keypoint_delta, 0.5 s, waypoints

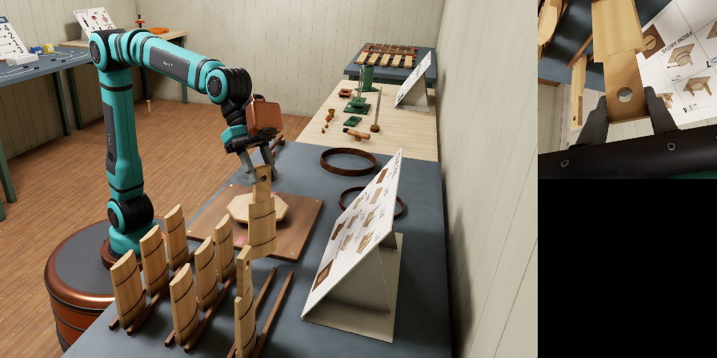R -2 429 867, 37 77 -52, 81 0 58, 42. Base. Camera 1489, 1 45 89, 100 -2 0

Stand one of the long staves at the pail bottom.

R508502576414501506417500438 B500500500
